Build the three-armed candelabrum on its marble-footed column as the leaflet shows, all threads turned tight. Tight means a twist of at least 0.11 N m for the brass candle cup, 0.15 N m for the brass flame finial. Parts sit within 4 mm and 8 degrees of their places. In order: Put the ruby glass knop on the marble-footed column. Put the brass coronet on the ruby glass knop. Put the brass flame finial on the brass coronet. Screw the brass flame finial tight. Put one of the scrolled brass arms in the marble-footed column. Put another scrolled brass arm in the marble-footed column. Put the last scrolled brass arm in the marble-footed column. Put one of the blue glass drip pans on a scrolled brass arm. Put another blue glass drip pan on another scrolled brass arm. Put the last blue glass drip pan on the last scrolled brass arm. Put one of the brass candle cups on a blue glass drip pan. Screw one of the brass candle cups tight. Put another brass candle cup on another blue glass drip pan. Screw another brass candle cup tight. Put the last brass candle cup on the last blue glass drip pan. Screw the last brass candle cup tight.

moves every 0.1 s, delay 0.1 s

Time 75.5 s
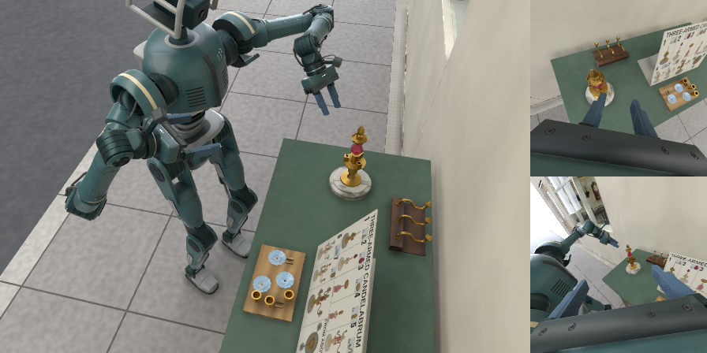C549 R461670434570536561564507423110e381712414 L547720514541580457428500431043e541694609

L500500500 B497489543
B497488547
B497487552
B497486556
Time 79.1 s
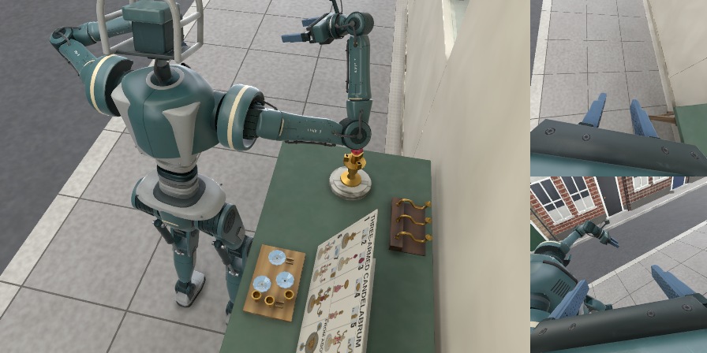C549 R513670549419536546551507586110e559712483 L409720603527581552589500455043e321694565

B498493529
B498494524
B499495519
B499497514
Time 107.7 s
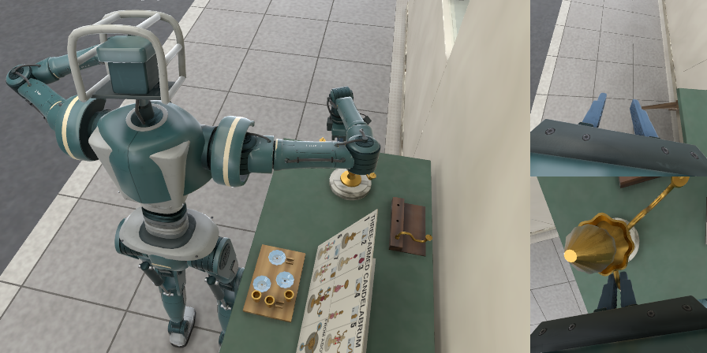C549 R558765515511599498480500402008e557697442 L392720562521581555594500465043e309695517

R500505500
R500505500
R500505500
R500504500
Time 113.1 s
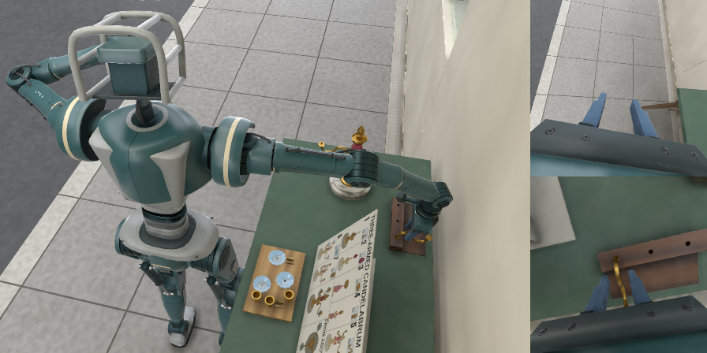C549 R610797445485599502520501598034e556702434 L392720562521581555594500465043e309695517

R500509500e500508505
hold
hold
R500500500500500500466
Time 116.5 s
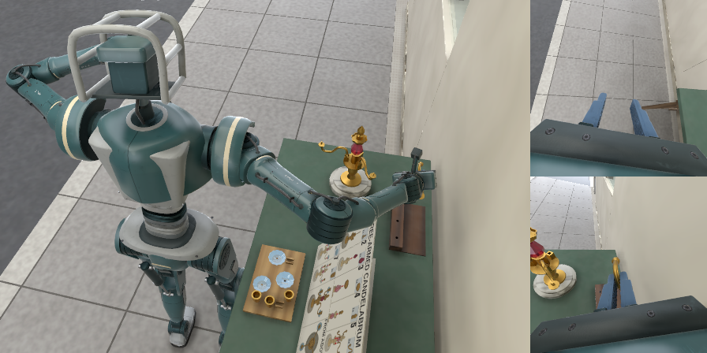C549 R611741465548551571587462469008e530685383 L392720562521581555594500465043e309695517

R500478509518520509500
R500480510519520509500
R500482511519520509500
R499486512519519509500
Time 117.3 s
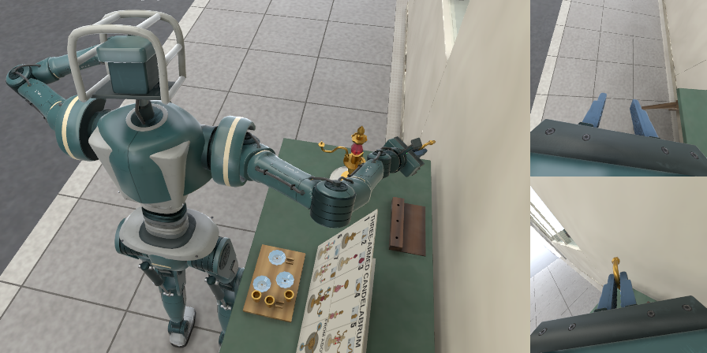C549 R610726475576532556552520417008e532676387 L392720562521581555594500465043e309695517

R496498519519518512500
R496500520519518513500
R496501520518519513500
R495501520517519513500
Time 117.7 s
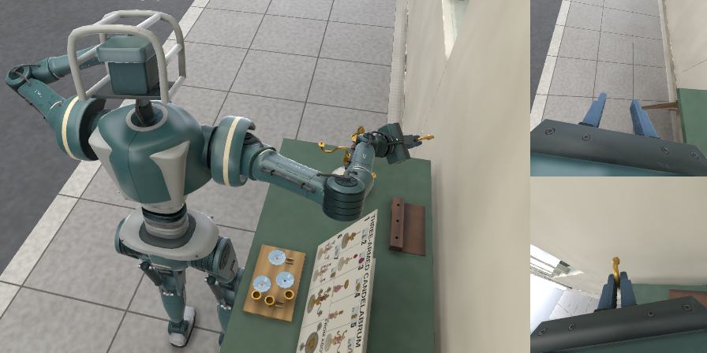C549 R609725483584534542521551416008e539680394 L392720562521581555594500465043e309695517

R495501520517519513500
R495501520517519513500
R495502521517519514500
R494502521517519514500
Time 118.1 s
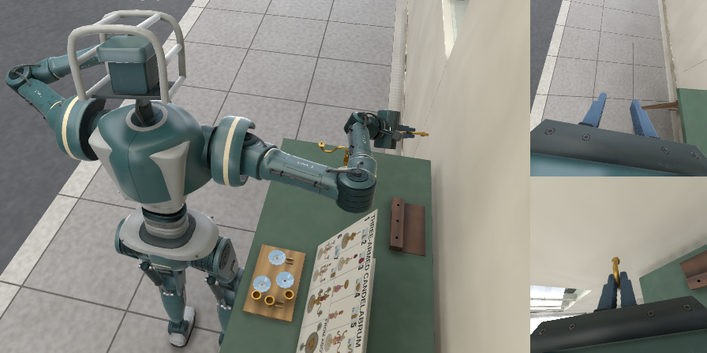C549 R606726492587542526486572432008e548687405 L392720562521581555594500465043e309695517

R494502521516519514500
R493503521515519515500
R493504521515519516500
R493507520515519516500
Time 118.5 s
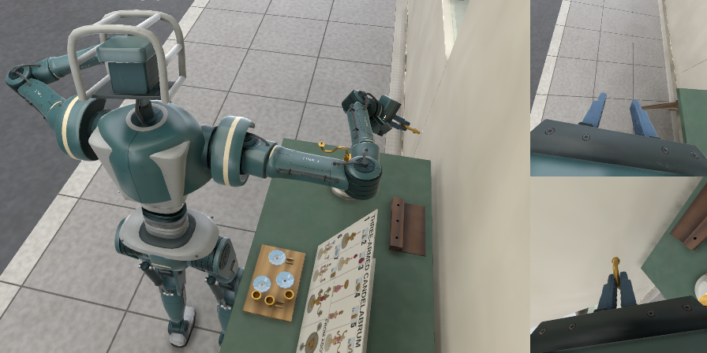C549 R603727501581557513452578460008e554692419 L392720562521581555594500465043e309695517

R493510519514520516500
R493514518512520516500
R492517518511520517500
R492520517510520518500
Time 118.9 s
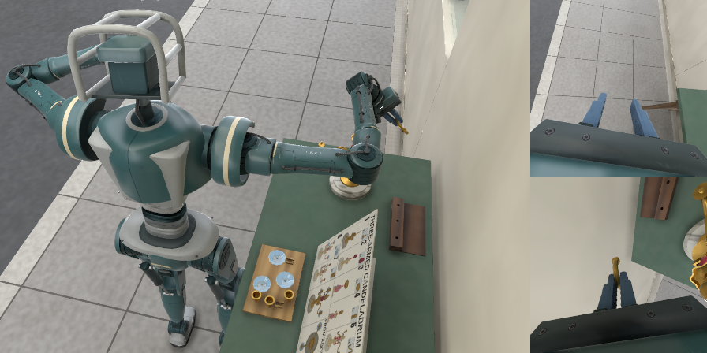C549 R600733511565576502424565498008e557696436 L392720562521581555594500465043e309695517

R492522516510520519500
R492523515508519519500
R491523516507519520500e499504526
R491523517505520520500e497504530
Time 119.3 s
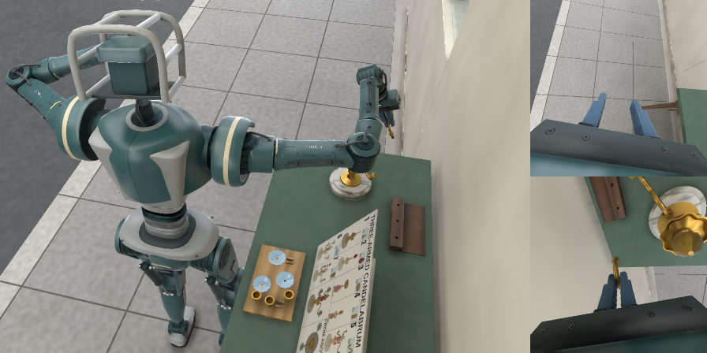C549 R596741517544590496414543527008e557698445 L392720562521581555594500465043e309695517

R491523518503519521500e495506535
R490524518502518521500e493506537
R490524518501518520500e489508538
R492522519501514515500
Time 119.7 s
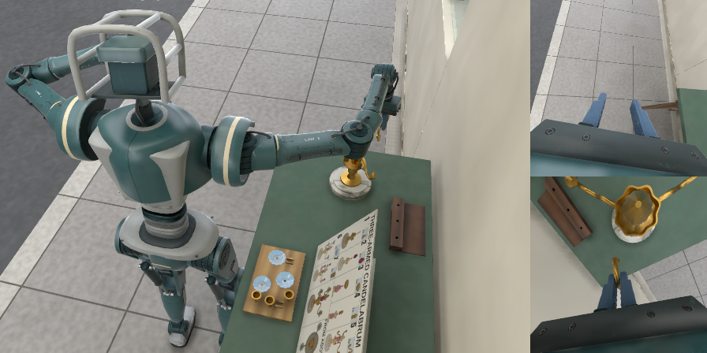C549 R591753525507599492419510557008e553701465 L392720562521581555594500465043e309695517

R494520517501508510500
R497512510500504504500
hold
hold
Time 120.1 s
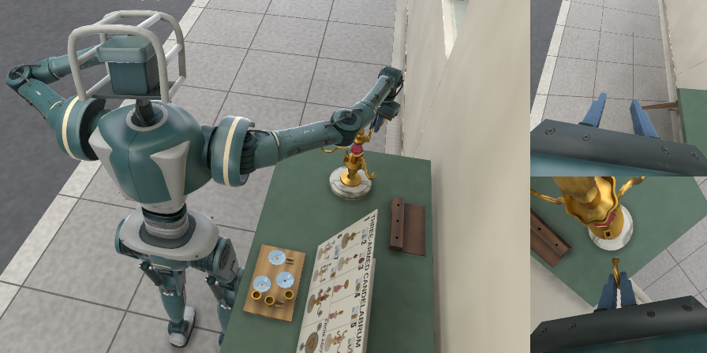C549 R589760531493599492425500567008e549703474 L392720562521581555594500465043e309695517

R500499499501500500500
hold
hold
hold
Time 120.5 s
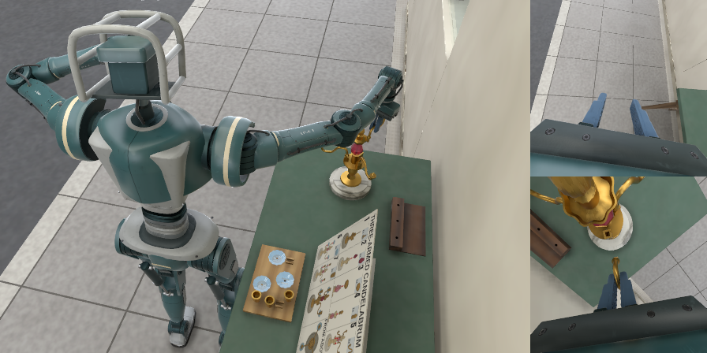C549 R589760531493600493425500567008e549703473 L392720562521581555594500465043e309695517

hold
R497500496
R495501492499500500500
R494501490
R493501491
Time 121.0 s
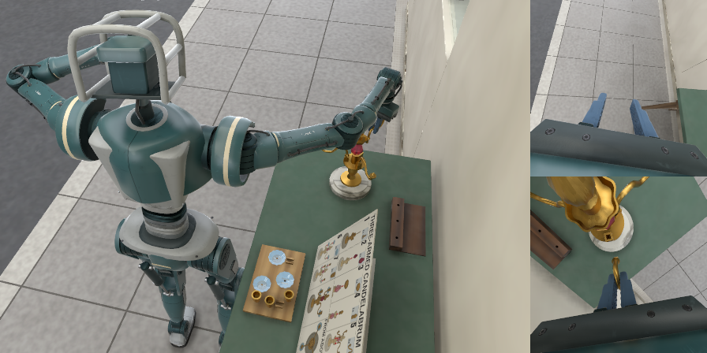C549 R587760529493599492425500567008e551704469 L392720562521581555594500465043e309695517

R493502491499500500500
R493502491
R492502490499500500500
R493501490
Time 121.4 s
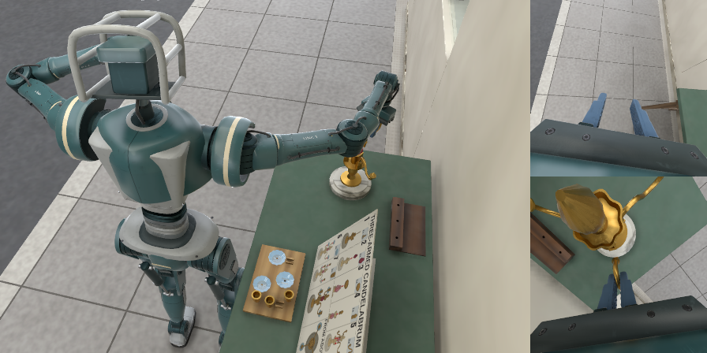C549 R584762525494599491425501567008e553704462 L392720562521581555594500465043e309695517

R493501491499500500500
R493501492
R496501495
R499500498
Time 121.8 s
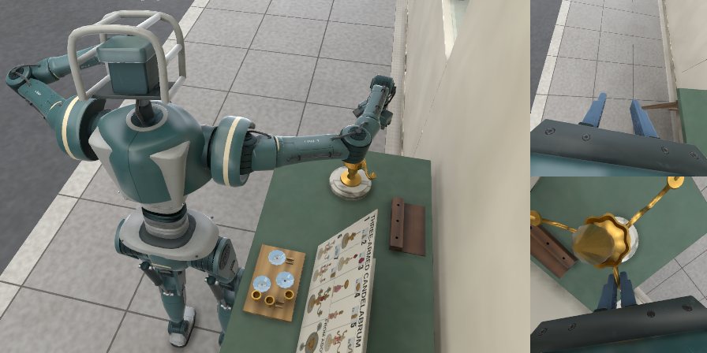C549 R582762521494599490425502566008e554704458 L392720562521581555594500465043e309695517

hold
hold
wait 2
R500502500
R500504500
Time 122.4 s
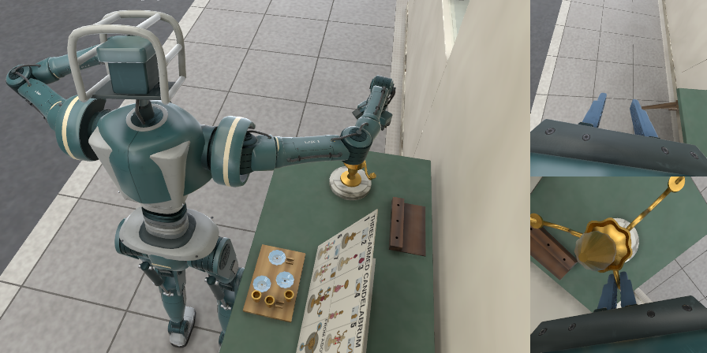C549 R581763520494599490425502567008e555704457 L392720562521581555594500465043e309695517

R500505500499500499500
R500505500
R500505500
R500505500
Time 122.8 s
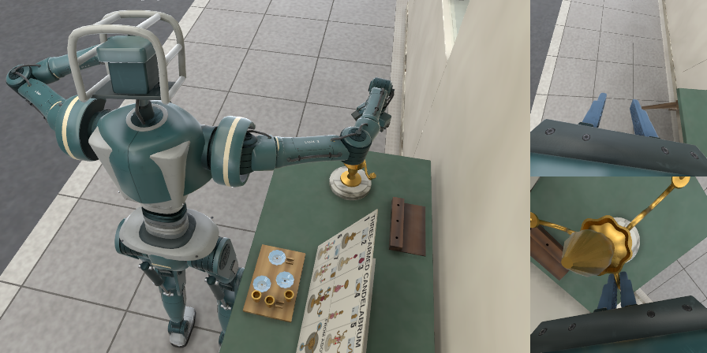C549 R581765521495599489425503566008e554705458 L392720562521581555594500465043e309695517

R500505500
R500505500
R500505500
R500505500
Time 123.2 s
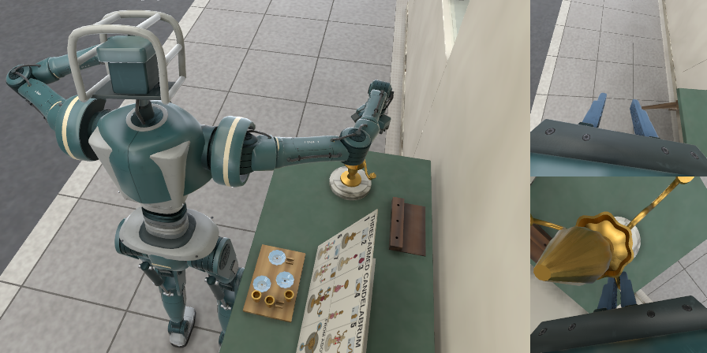C549 R581767521495599489425503566008e554706458 L392720562521581555594500465043e309695517

R500505500
R500504500
R500502500
hold
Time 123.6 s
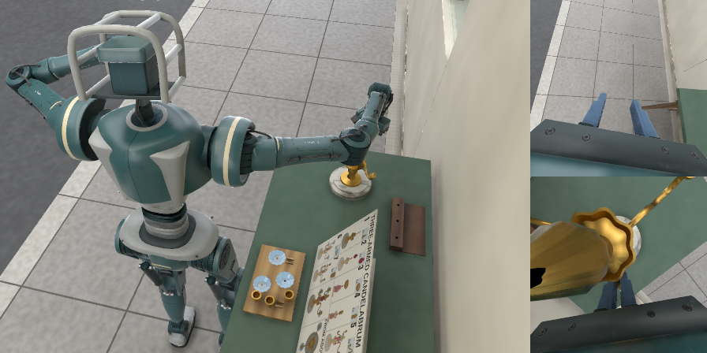C549 R581769520495599489425503566008e554706458 L391720562521581555594500465043e309695517

hold
R500501500500500500517
R500498500
R501484501
R500470503500498500500
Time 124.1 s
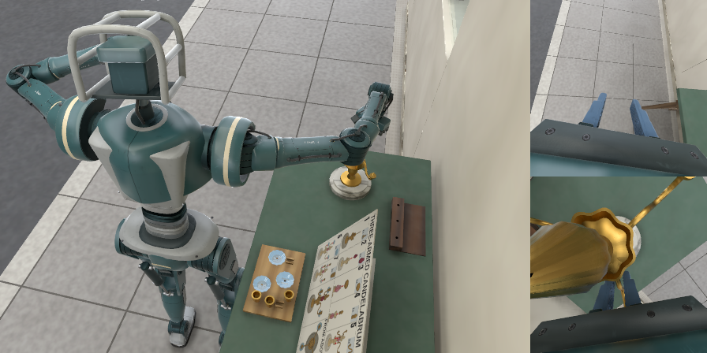C549 R582766521494599489425503566025e554706458 L392720562521581555594500465043e309695517

R493468503499488500500
R485473503497477501500
R482478502496472501500
R481482502496470501500e500493503
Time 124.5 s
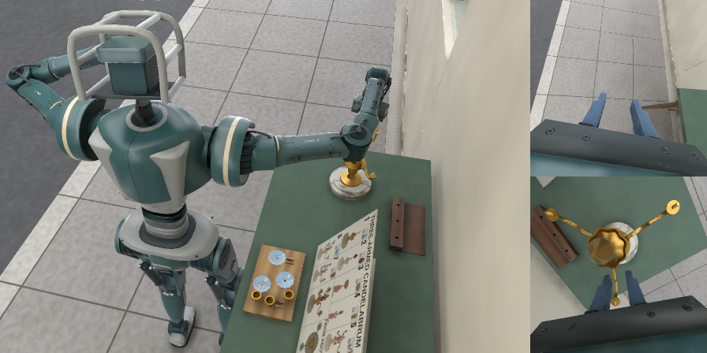C549 R577755522496599485412504547025e554703459 L391720562521581555594500465043e309695517

R481484502496470501500e500491503
R481484502496471501500e500493505
R482484502496471501500e499497503
R482484502496470500500e499498503
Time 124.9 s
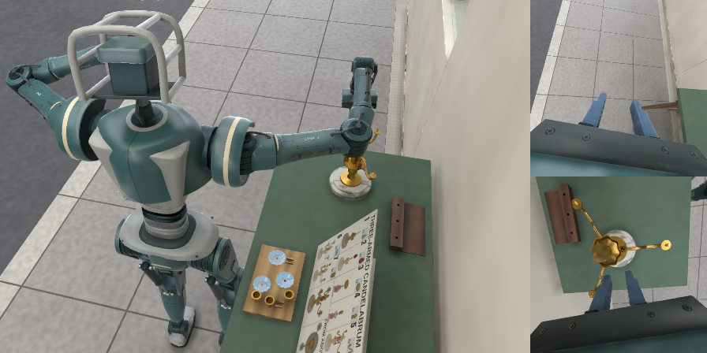C549 R568746523504598479400504498025e554700460 L391720562521581555594500465043e309695517

R481484502496470499500e500494504
R482484503496471499500e499495504
R482485503496471498500
R481488503496471498500
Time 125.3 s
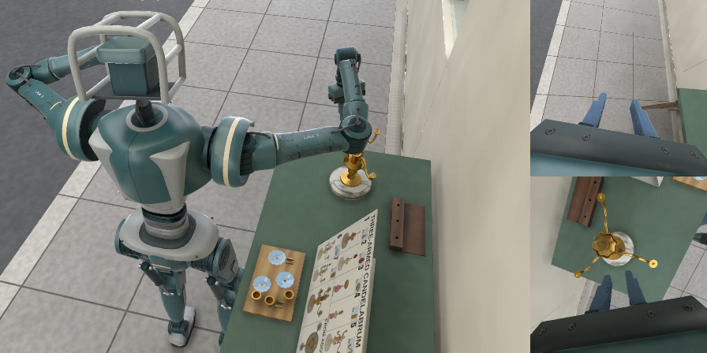C549 R561740524514596477409503459025e554698462 L391720562521581555594500465043e309695517

R480489504497471497500e500493502
R479489505498471497500e500490503
R478491505498471496500e500493502
R477493505498471496500e499496502
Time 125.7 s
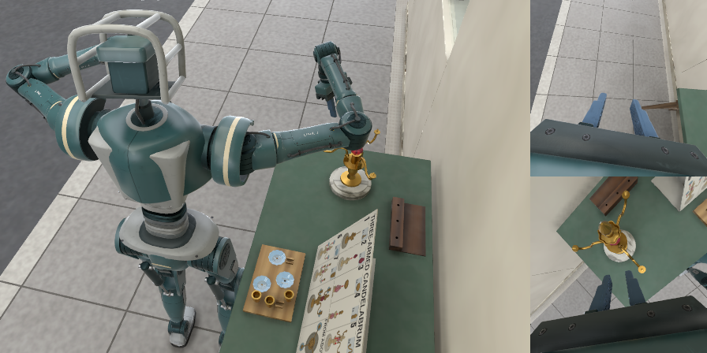C549 R552735525528594482437504423025e554695463 L391720562521581555594500465043e309695517

R477493506498470496500
R477493506498470496500
R477493506499471496500
R477493507500471496500
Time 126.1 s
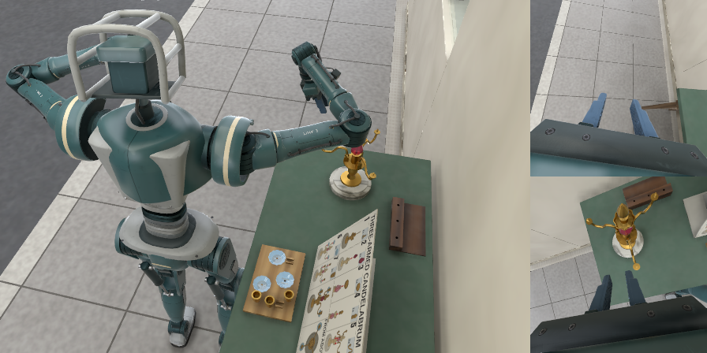C549 R542732528539592495478504403025e553694464 L392720562521581555594500465043e309695517

R476493507500471496500
R475493507500471496500
R475493507500471496500
R475493507501471496500
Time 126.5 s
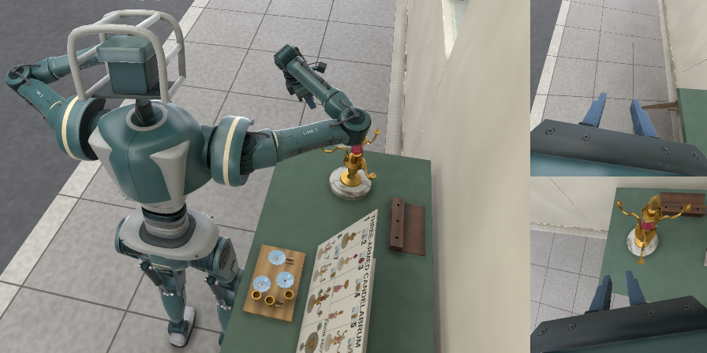C549 R531729531543589514523504403025e553693465 L392720562521581555594500465043e309695517

R475493507502471496500e501496497
R475493507502471496500e501496497
R474492507502470497500e501497496
R473492507503470497500e501497495
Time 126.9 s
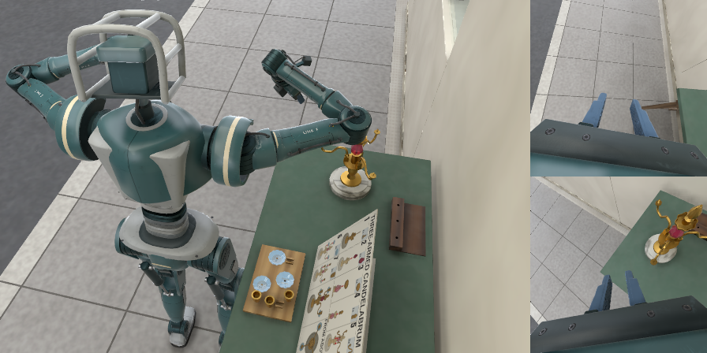C549 R518725534535586536568503427025e553692464 L391720562521581555594500465043e309695517

R473493506503471497500
R473493506503471497500
R472492506504471497500
R473493506504472497500
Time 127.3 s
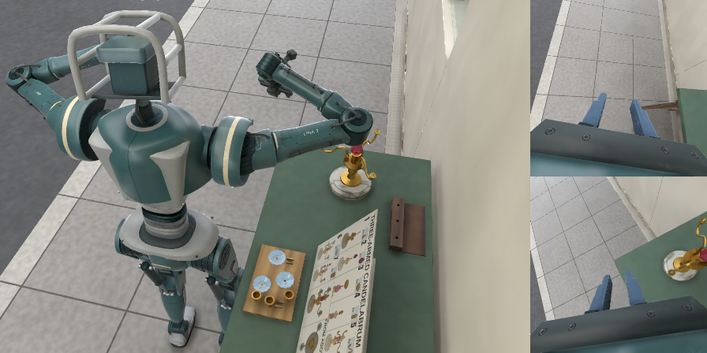C549 R506722537519583553593502464025e554691462 L391720562521581555594500465043e309695517

R477494505503476497500
R483495503502482498500
R491498501501490500500
hold
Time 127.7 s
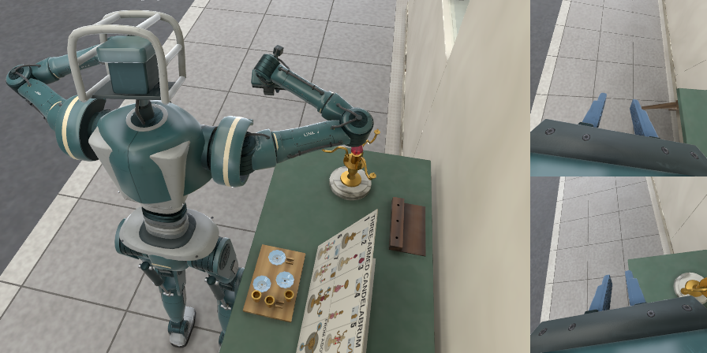C549 R499720538506581558599500490025e554691462 L391720562521581555594500465043e309695517

R500500500500499500500
hold
hold
hold
B494502500
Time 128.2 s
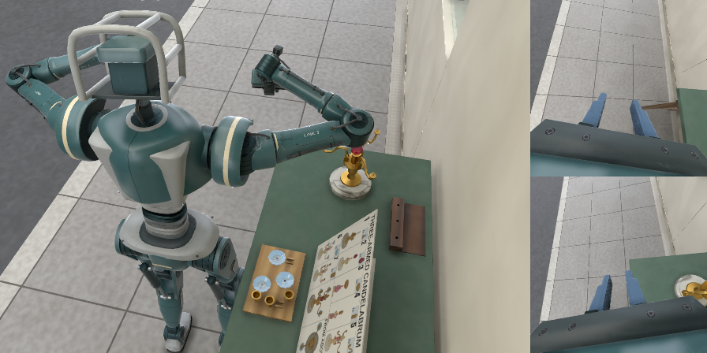C549 R499720538505581559600500492025e554691461 L392720562521581555594500465043e309695517

B482505500
B469508501
B458511501
B450513501
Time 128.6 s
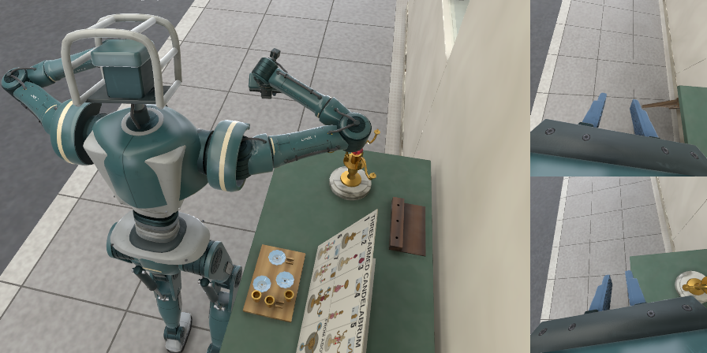C549 R494720530505581558600500492025e548691450 L387720553521581555594500465043e303695506

B444515501
B441516501
B441516501
B443515501
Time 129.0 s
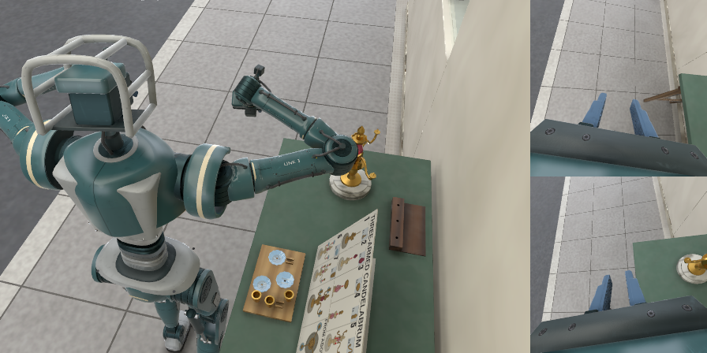C549 R483720510505581559600500492025e539691433 L376720533521581555594500465043e294695488

B449513501
B457511501
B467509501
B479506500
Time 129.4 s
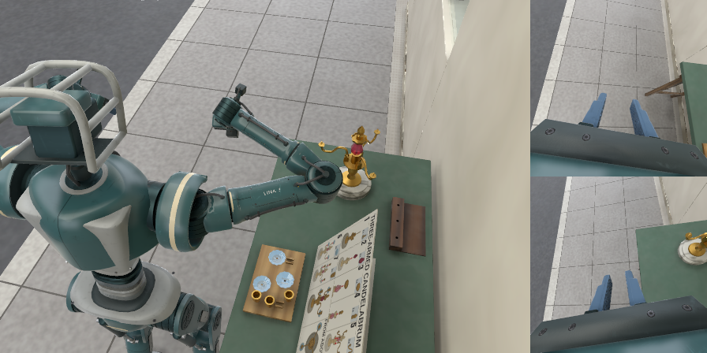C549 R472720488505581559600500492025e528691412 L365720511521581555594500465043e283695466

B491502500
B500501496
B504502488
B505504478
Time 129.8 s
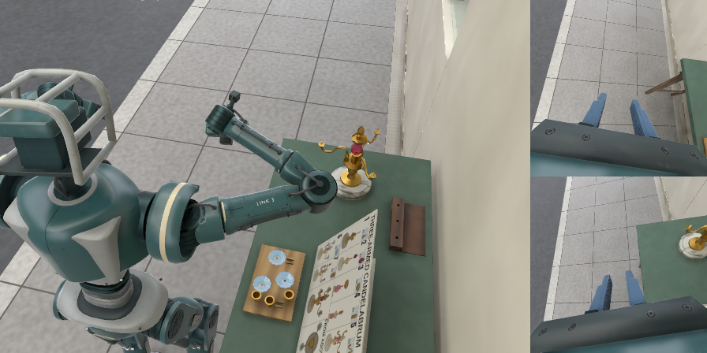C549 R470720483505581559600500492025e526691406 L363720507521581555593500464043e281695464

B505505469
B506507461
B508509453
B510510445
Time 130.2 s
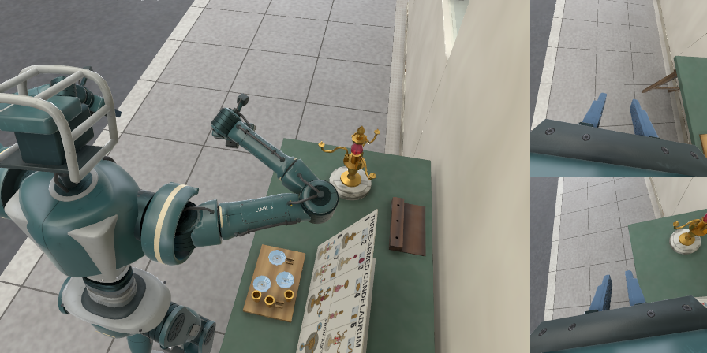C549 R478720478511581558598500481025e525691393 L374720513527581553589500455043e289695480

B511511439
B513512434
B514512429
B514513425
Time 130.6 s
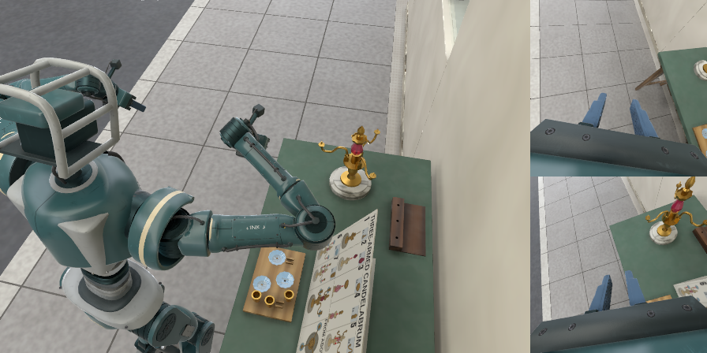C549 R489720468520581555594500465025e522691379 L392720520535581547581500441043e301695498

B515513422
B515514420
B515514420
B515514421
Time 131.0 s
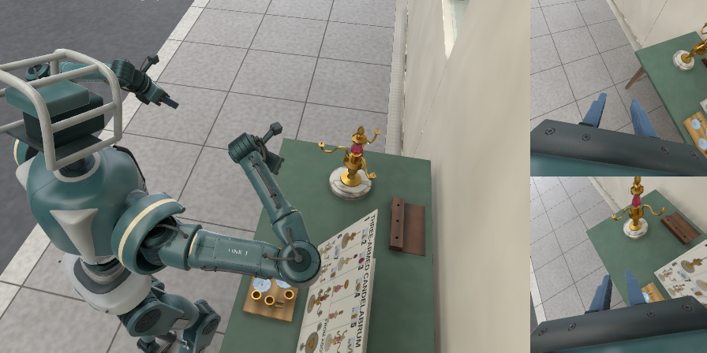C549 R502720451533581549583500444025e512691356 L420720524545581538564500423043e326695525

B515513423
B515513426
B514512430
B512511435
